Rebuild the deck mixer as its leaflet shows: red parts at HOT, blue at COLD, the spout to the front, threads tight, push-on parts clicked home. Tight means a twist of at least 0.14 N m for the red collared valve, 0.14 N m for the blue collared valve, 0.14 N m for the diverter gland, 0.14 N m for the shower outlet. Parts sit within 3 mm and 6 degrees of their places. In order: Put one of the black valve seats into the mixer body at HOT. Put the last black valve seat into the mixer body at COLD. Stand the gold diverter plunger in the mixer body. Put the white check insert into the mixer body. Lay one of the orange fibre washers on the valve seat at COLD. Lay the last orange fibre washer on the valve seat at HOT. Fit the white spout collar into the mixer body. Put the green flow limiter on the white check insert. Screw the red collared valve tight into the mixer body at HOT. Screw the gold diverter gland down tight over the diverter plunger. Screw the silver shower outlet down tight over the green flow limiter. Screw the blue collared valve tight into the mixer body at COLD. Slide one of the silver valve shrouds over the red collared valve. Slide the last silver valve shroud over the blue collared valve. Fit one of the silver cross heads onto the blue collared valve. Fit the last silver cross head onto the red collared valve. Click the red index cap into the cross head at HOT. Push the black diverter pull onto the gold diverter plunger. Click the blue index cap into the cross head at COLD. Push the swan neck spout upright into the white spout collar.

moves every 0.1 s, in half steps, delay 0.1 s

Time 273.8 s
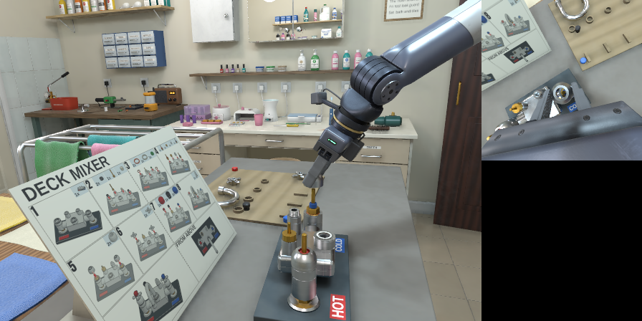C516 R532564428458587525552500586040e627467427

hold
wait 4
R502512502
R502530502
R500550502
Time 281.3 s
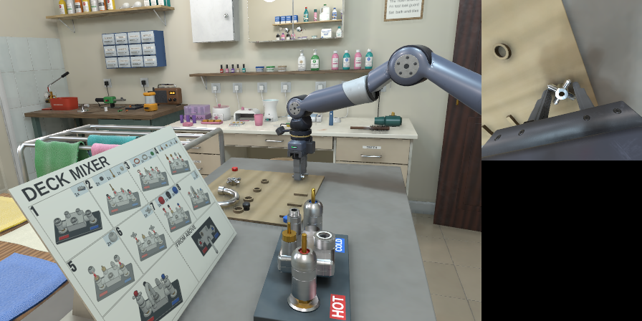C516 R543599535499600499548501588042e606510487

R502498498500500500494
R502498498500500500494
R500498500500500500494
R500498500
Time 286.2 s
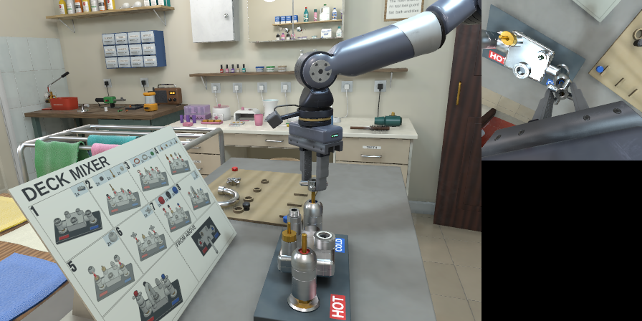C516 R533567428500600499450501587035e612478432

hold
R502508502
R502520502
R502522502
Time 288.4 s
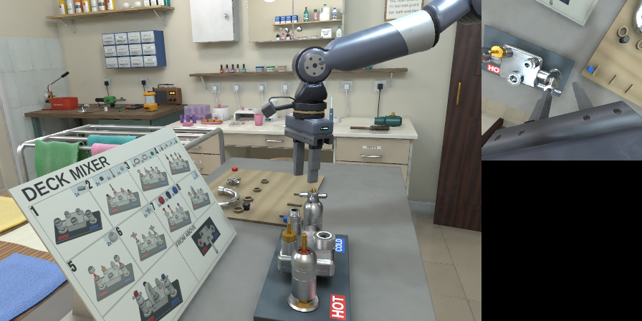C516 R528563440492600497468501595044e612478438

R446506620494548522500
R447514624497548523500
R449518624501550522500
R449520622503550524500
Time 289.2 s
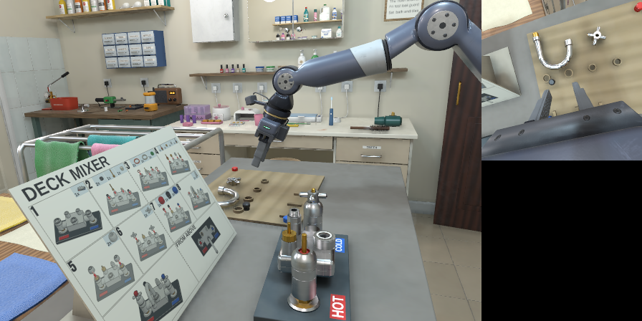C516 R504572493463591515540501592044e602492459

R452538621512550520500
R454544616514548519500
R461552603514544517500
R471556582513536514500
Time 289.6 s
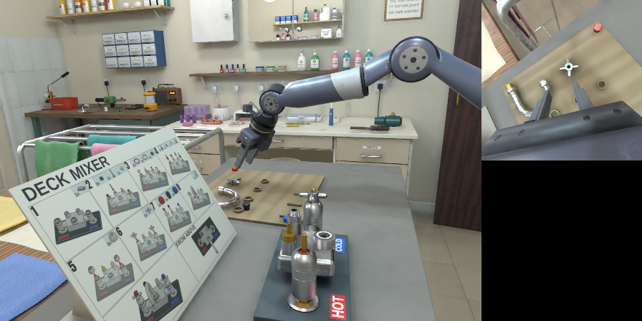C516 R494582518461584537570501572044e594511467

R483552547510522508500
R493542516
R500520500
R502506500
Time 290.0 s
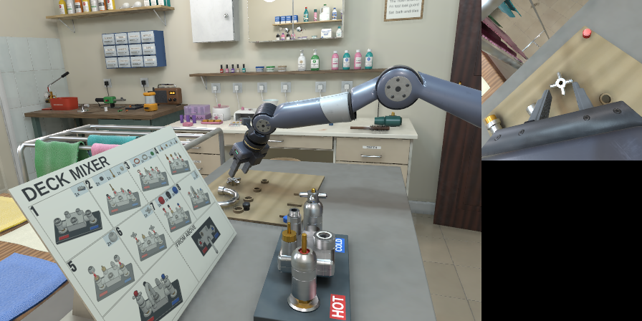C516 R492591524462581544576501564044e590521468

hold
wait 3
R502500498
hold
R502498498
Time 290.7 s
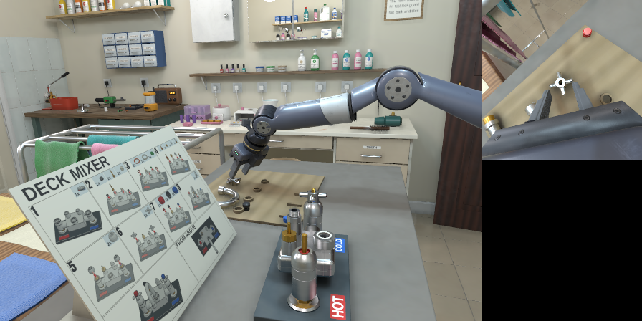C516 R491591524462581544576501565044e590522468

hold
hold
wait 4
R502512500498498498494
R502524500495496497500
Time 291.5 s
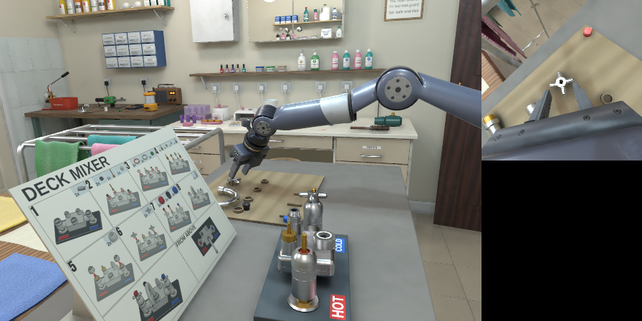C516 R491592524462582543576501565044e590522468

R502526502
R502522502
R502516500
R502510500
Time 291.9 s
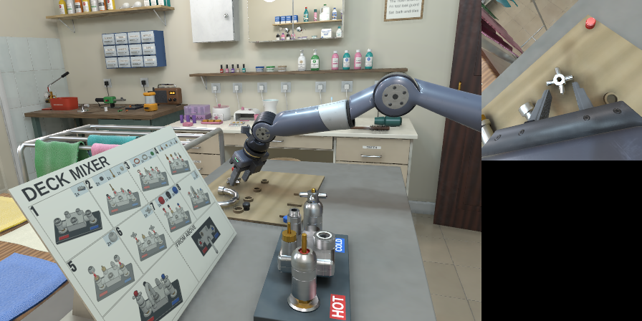C516 R491597524462583542575501566038e589526469

R502504500500500500494
hold
R502498500500500500494
hold
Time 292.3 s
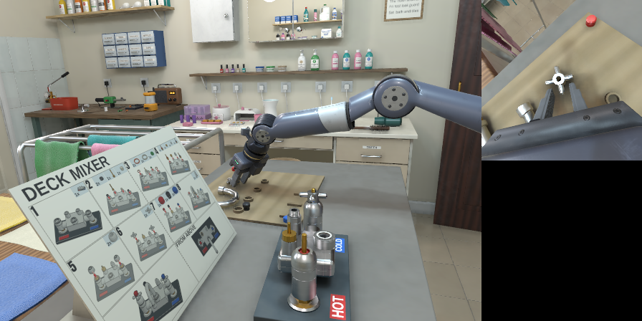C516 R491598524462583542575501566026e589526469

hold
hold
R502498500500500500474
hold
hold
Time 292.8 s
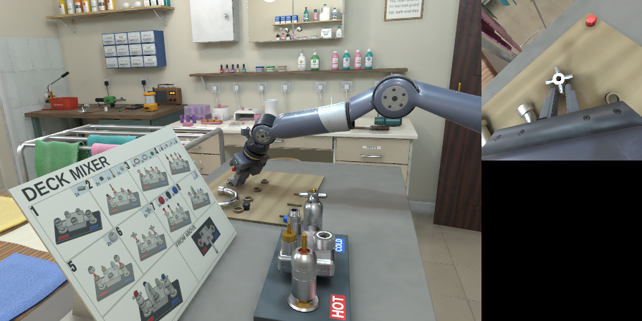C516 R491598524462583542575501566011e589527469

hold
hold
hold
R502476500
R505450493500498500500
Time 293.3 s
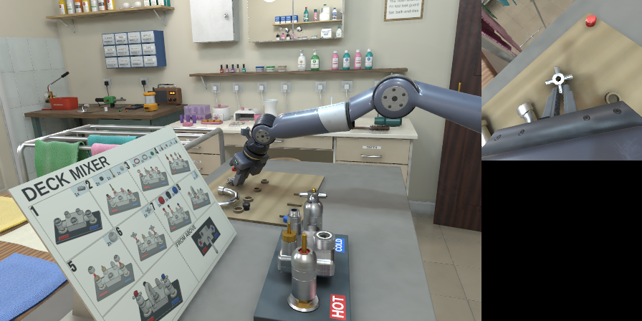C516 R491597524463583542575501566010e589526469

R510428461500494500500
R519420426500490500500
R524424401500486500500
R529434387500486500500
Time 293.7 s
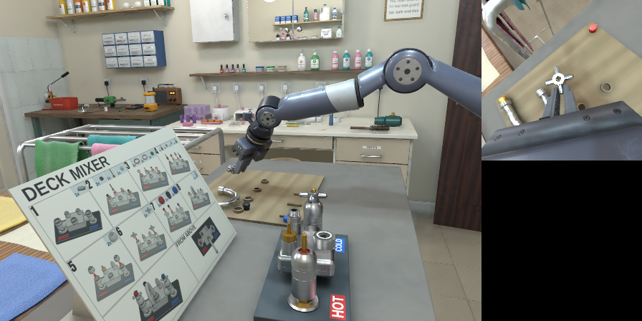C516 R494581510459582539570501571010e595506462

R531444377500486498500
R531452377498486498500
R529456377498486500500
R530458375500484500500
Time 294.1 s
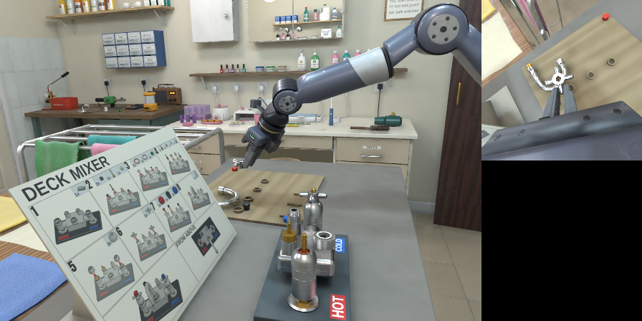C516 R501570483455583534562501578010e603488449

R530462375500484500500
R530464373500486500500
R530466375500486498500
R532468372498486498500
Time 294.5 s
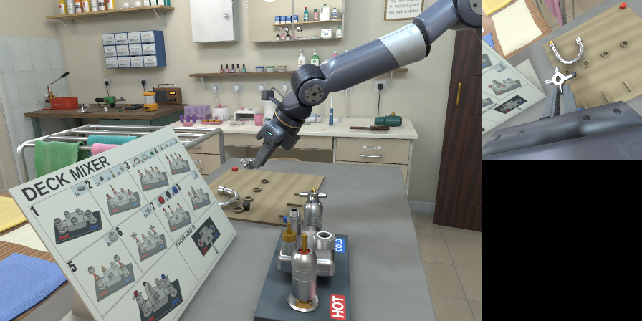C516 R507563455452583530553500585010e612478437

R532470372498486500500
R532472372500486500500
R532474372500486500500
R531478370500486500500
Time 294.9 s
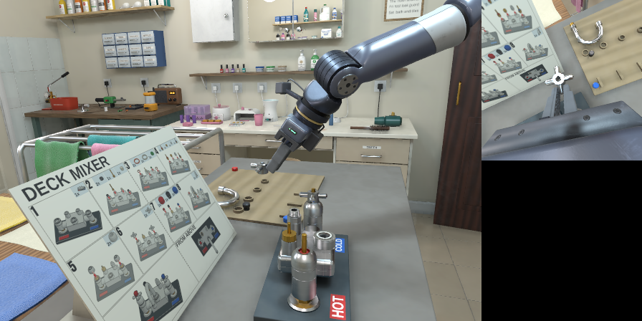C516 R514557427449583524544500590010e619473426

R532482372500484500500
R532486372498484500500
R533492370498486500500
R532500372500486500500
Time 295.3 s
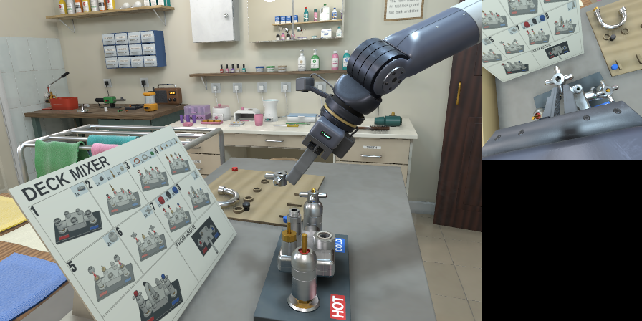C516 R521554399447583518533501594010e624471417

R529512387500486500500
R523524409498490500500
R515534446498494500500
R507536478
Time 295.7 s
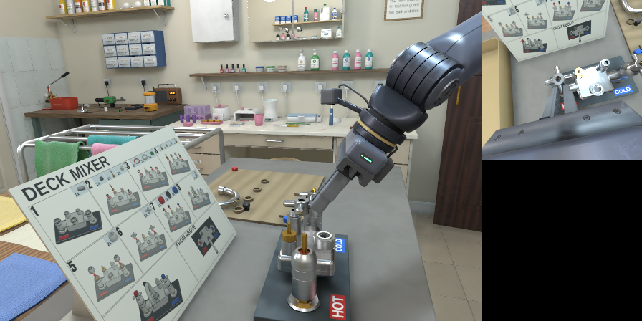C516 R526559378446583514526500596010e624474408

R503522497
hold
hold
R500498502
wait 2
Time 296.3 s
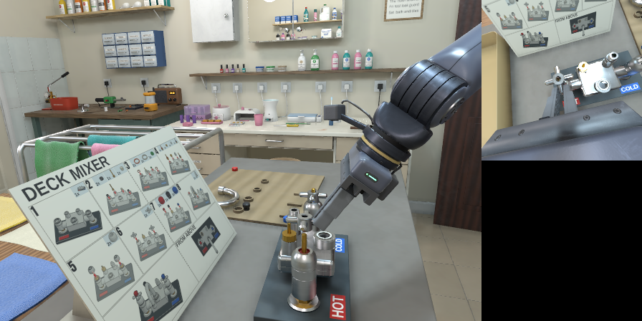C516 R526563378446583514526501597010e623475407

hold
hold
hold
hold
hold
R503498503
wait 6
R500504502
R500512502
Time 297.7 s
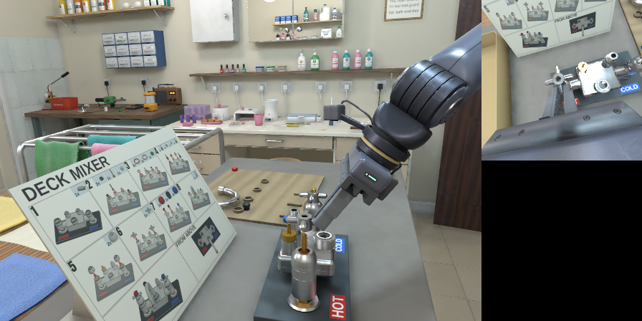C516 R526563378446583514526501597010e623475408

R502514502
R502510502
hold
hold
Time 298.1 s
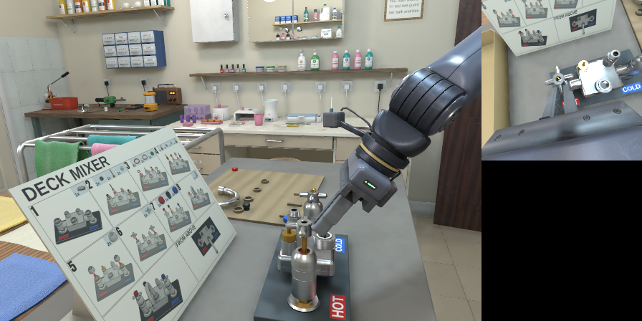C516 R526566378446583514526501597010e622476407

hold
R502510502
R502522502
R502524502
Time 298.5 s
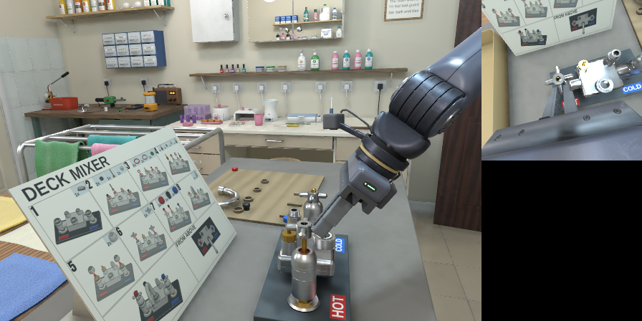C516 R526567378446583514526501597010e621477407

R502518502
R502512502
R502508502
R500504502
